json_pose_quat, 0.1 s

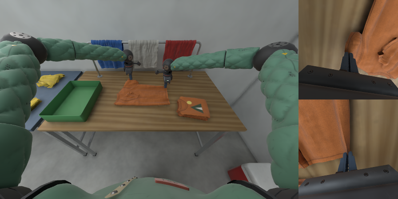R 850 -145 34, 4 -1 -100, 100 1 4, 4. L 915 167 76, 4 0 -100, -100 -1 -4, 2. Base. Head 0 46. Camera 147 0 605, 69 0 -73, 0 -100 0
{"right": {"position": [0.850, -0.145, 0.034], "rotation": [0.016, 0.704, 0.710, 0.012], "gripper": 0.004}, "left": {"position": [0.915, 0.167, 0.076], "rotation": [0.017, -0.710, 0.704, -0.014], "gripper": 0.002}, "base": [0.000, 0.000, 0.000], "head": [0.000, 0.803]}

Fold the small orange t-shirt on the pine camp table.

{"right": {"position": [0.847, -0.146, 0.039], "rotation": [0.036, 0.704, 0.709, 0.032]}, "left": {"position": [0.898, 0.167, 0.092], "rotation": [0.031, -0.709, 0.704, -0.032], "gripper": 0.003}}
